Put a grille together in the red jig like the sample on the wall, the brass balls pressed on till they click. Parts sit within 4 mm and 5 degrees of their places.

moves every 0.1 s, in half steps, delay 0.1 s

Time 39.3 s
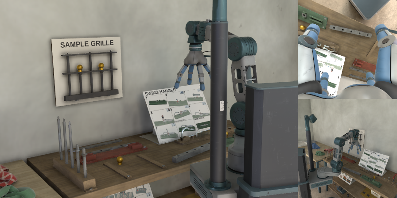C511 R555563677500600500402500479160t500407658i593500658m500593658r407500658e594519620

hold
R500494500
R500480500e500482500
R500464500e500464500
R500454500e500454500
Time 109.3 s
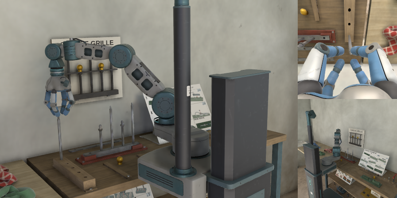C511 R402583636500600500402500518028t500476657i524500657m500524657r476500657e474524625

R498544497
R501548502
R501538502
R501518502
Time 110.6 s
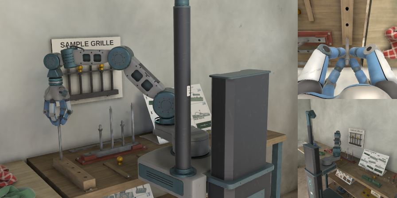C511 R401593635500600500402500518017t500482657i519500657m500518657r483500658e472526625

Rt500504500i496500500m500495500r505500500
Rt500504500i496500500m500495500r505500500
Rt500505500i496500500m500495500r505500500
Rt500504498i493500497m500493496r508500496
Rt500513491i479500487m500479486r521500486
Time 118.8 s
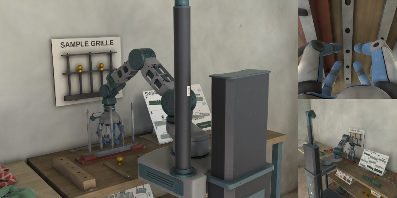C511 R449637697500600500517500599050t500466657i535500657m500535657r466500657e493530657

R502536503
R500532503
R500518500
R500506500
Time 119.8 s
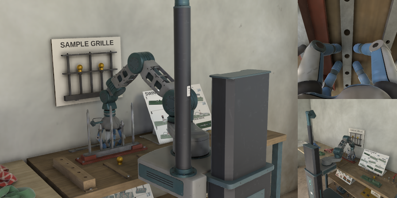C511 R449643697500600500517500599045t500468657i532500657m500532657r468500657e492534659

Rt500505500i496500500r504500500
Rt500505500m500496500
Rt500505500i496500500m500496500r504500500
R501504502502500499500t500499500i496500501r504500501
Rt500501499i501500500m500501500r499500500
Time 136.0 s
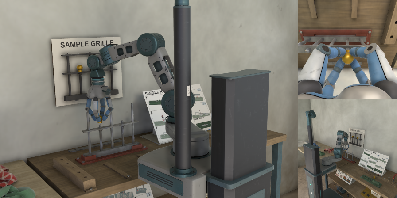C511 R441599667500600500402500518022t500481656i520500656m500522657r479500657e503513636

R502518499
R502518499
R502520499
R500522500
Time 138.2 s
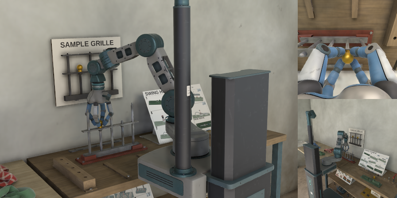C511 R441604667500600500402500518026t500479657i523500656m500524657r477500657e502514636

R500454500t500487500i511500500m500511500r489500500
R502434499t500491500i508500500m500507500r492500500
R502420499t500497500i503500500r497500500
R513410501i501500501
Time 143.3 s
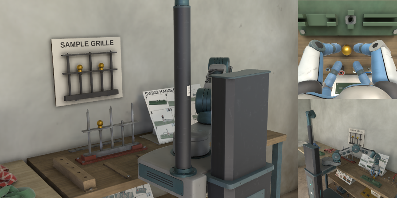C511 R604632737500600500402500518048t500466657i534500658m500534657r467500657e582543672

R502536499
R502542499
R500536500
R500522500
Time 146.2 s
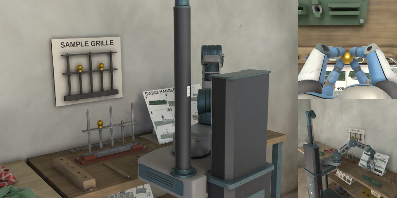C511 R580622729501600501402500518022t500480656i520500657m500521657r479500657e571529664

R405450465
R407450464
R408450465
R407450464
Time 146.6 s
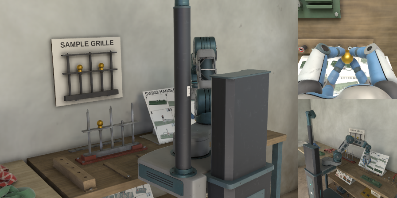C511 R560612721500600501402500518022t500480656i520500657m500521657r479500657e562519655

R409450462
R409448462
R409448462
R410450461
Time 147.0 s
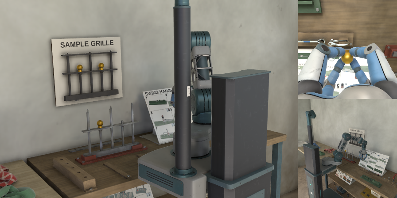C511 R541601713500600501402500518022t500480656i520500657m500521657r479500657e554513647

R409450460e478486469
R409450460
R412450460
R409454460
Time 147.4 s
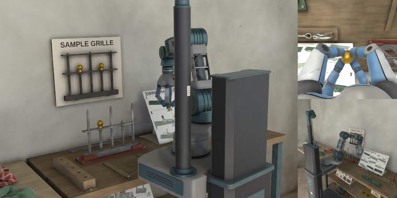C511 R522591705500600501402500518022t500480656i520500657m500521657r479500657e548510640

R406454459
R408456458t500523488m500465476
R408458458
R406462459
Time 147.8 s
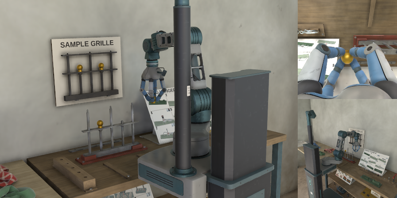C511 R502581696500600500402500518022t500480656i520500657m500521657r479500657e541508635

R404470459
R401480458
R403498464
R409520470
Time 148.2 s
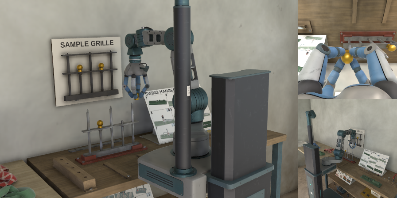C511 R482576687500600500402500518022t500480657i520500657m500521657r479500657e532508635

R424548481
R444574491
R464580499
R484570502
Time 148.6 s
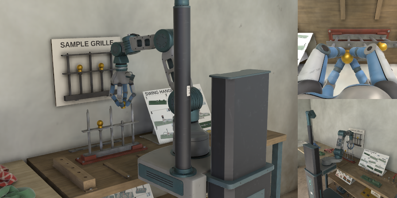C511 R467587684501600500402501518022t500480657i520500657m500521657r479500657e522510637

R495546504
R501520502
hold
hold
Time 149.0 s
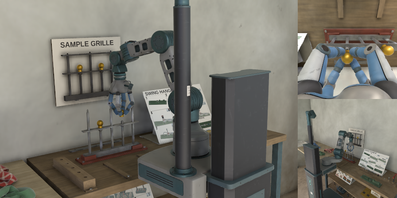C511 R465596684500600500402500518022t500480657i520500657m500521657r479500657e519511639

hold
R500508500
R502516499
R502520499
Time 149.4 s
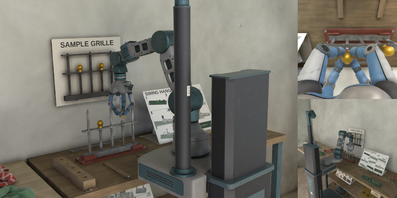C511 R466597684500600500402500518022t500480657i520500657m500521657r479500657e519511639

R502520499e503508508
R500520500
R500518500
R500518500
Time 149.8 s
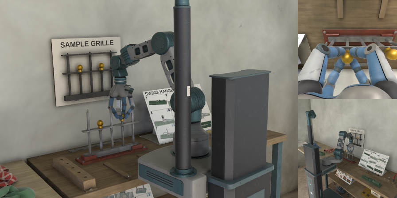C511 R466601684500600500402500518022t500480657i520500657m500521657r479500657e519512641

R502520499i465499476r536499475
R502520499
R500520500
R500522500i466499477r536499476
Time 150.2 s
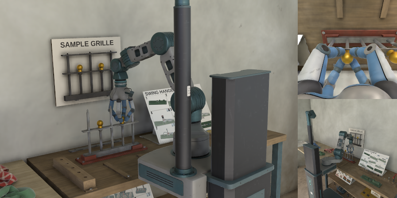C511 R466604684500600500402500518022t500480657i520500656m500520657r479500657e518513641

R501522502t500524486
hold
R502520499
R502510499
R502500499
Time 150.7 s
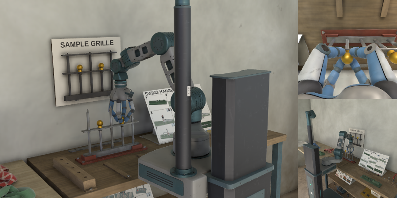C511 R466604684499600501402499518022t500480656i520500656m500520657r479500657e518513642

R500492500
R500484500
R500484500
hold
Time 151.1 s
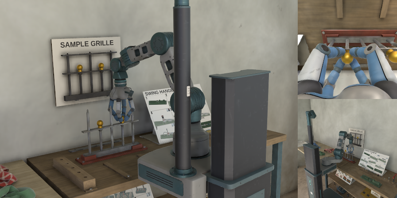C511 R466603684500600500402500518022t500480656i520500656m500520657r479500657e518513641

hold
R500504500t500518491i473500484m500473484r528500484
R502508499t500506497i490500495m500490495r510500495
R502506499t500499500i501500500m500501500r499500500
R500496500t500497500i503500500m500503500r497500500
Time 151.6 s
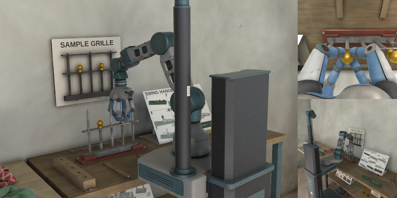C511 R466604684500600500402500518023t500479657i521500657m500521657r479500657e518513641

R500476500t500496500i505500500m500505500r496500500
R500456500t500492500i508500500m500508500r492500500
R502444499500508500500r493500500
R500440500501516502500m500504500r496500500
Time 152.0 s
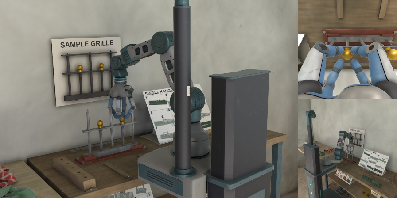C511 R466599684500600500402500518034t500474657i526500657m500526657r474500657e519512640

R497438510501524502500
R495440516501530502500
R487462529503534500500
R480488541504534502500
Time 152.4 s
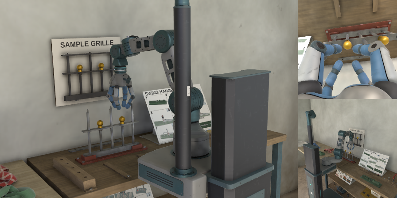C511 R465586686498600501406498534042t500469657i531500657m500530657r470500657e521510638

R477512544502534503500
R475526540502534503500
R473534534502536503500
R473538527504536505500
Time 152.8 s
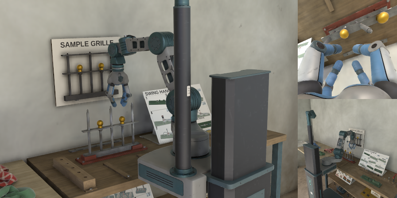C511 R461587694497600503417496556042t500469657i531500657m500530657r470500657e515513643

R475538523504536505500
R474540519504536505500
R472540516504536505500
R471540511502536506500
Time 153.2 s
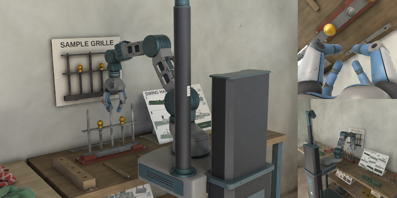C511 R455595699496600506435493576042t500469657i531500657m500530657r470500657e509516647

R473540507502536506500
R472542506502536506500
R471542504502534506500
R470544502502534506500
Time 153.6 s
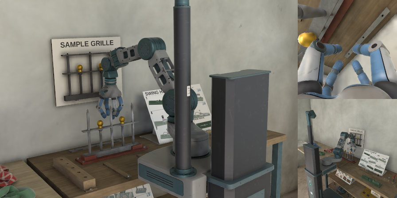C511 R449604702494599508458490590042t500469657i531500657m500530657r470500657e503519649

R471544501502536506500
R470546499500536507500
R470550497500536507500
R470554497501534509500e477522509
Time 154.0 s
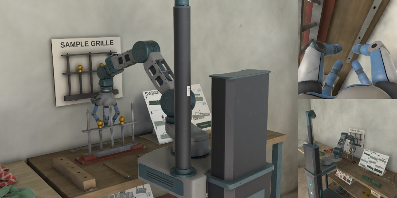C511 R442613702493599511484488598042t500469657i531500657m500530657r470500657e497522650

R469560495503534508500e474528509
R473564497500534507500e471526508
R480562497499526506500e474524509
R489552498501518504500
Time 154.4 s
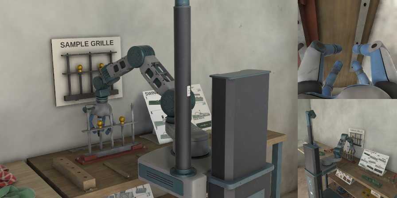C511 R436626701491599513510488599042t500469657i531500657m500530657r470500657e491527652

R499530498
hold
R500500500
hold
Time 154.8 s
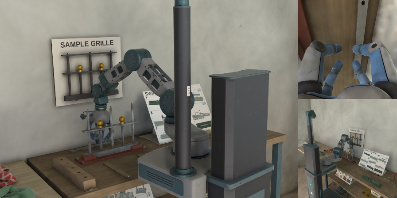C511 R435633701490598514518488598042t500469657i531500657m500530657r470500657e488530653

Rt500505500i495500500m500495500r506500500
R498502504501500502500t500511500i489500500m500489500r512500500
R494504509504500502500t500511500i489500500m500489500r512500500
R491506514506500505500t500511500i489500500m500489500r512500500
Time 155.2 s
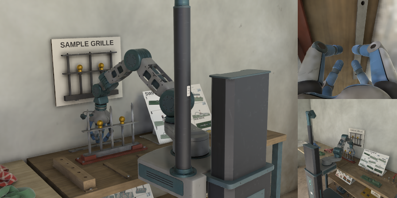C511 R435633701490598515518487598033t500474657i527500657m500526657r474500658e489530653

R489506515507500507500t500507500i490500500m500490500r505500500
R490508517509500506500i495500500m500495500r505500500
R488508518509500506500t500504500i496500500m500496500r504500500
R486510518509500506500t500506498i492500496m500492496r510500496
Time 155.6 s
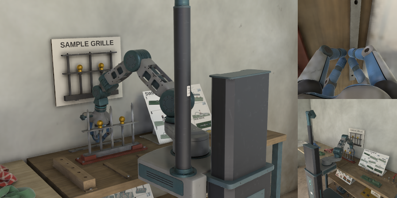C511 R433635705486597520519483597011t500485657i515500657m500514657r484500658e488531654

R487508519509500506500t500502500i498500500m500498500r502500500
R487508519509500506500t500505498i491500496m500491496r509500496
R487508519509500506500t500499501i502500501m500501501r499500501
R487508517509500506500t500500501i501500501
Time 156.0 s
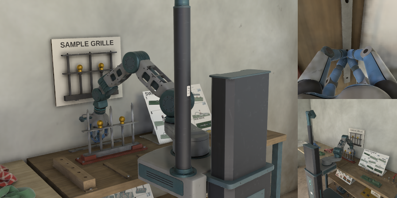C511 R429637709482595526520478596005t500488657i512500657m500512657r488500657e487533655

R489508515507500507500i501500501
R493512510
R497516507
R498516501
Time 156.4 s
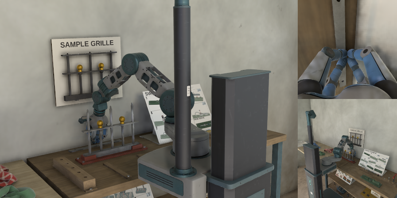C511 R427639712479593530520474594007t500487658i513500658m500513658r487500658e486535655

R500514500
R502514499
R502516499
R505516494498500497500t500499500
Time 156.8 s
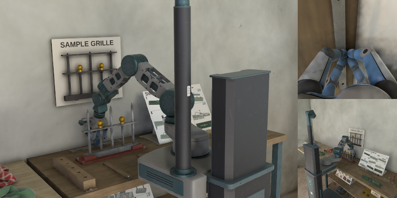C511 R427641712478593531521474594006t500488658i513500658m500513658r488500658e485537656

R509514489494500495500r499500500
R516514481489500491500
R518512474486500491500t500497501r497500501
R521512470483500487500
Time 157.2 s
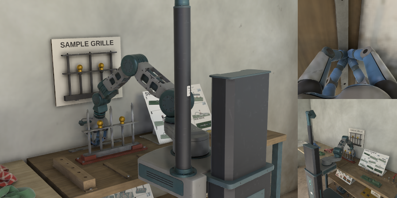C511 R428641711481594528520476595005t500490656i513500658m500513658r490500656e485536656

R522512469483500487500t500496502
R522512469483500487500
R522512469483500487500r496500502
R521512470485500489500
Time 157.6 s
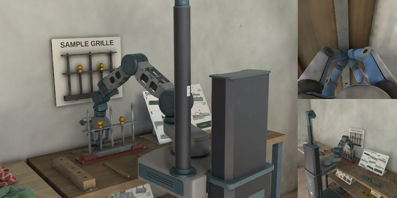C511 R432642705488598518519485597005t500489656i513500658m500513658r489500656e485536656

R518510474486500491500t500496502r495500503
R513504483490500493500t500495502
R506494491493498493500r494500503
R503484493491498494500r495500502
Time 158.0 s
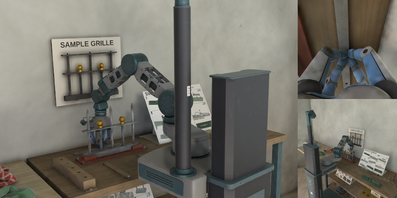C511 R435642701493599509518492598007t500488657i513500658m500513658r488500657e485536657

R503474493490500493500t500500501r498500501
R505472496490502493500t500502500r502500499
R502476496491500494500t500502499
R502486496495500496500
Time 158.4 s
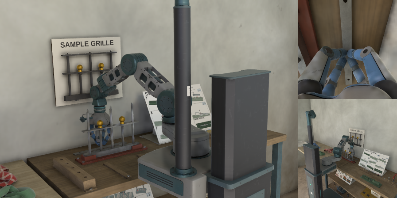C511 R436637699498600502518498598009t500485659i513500658m500513658r484500659e484535657

Rt500501499r502500499
R500500500
hold
Rt500494500i506500500m500506500r494500500
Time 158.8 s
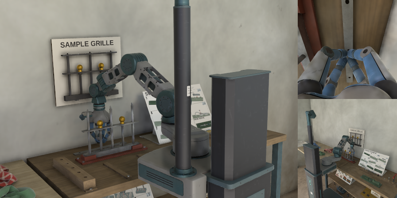C511 R436635699500600500518500598008t500487657i513500658m500513658r487500658e484535657

R498504501500498500500t500482500i518500500m500518500r482500500
R496508505500494500500t500480500i521500500m500520500r479500500
R496510505m500516500
R498510504500496500500
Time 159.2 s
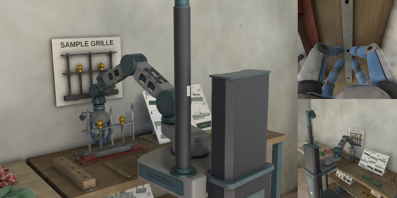C511 R436636699500600500516500599036t500472657i526500658m500526658r473500658e484536658

R500516503t500498500r497500500
R500522503
R500526500
R500524500
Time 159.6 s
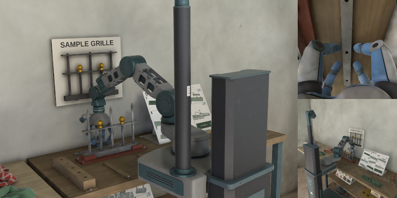C511 R436639700500600500514500599050t500466657i534500658m500535658r466500658e483538659

R500518500
R500512500
R500506500
hold
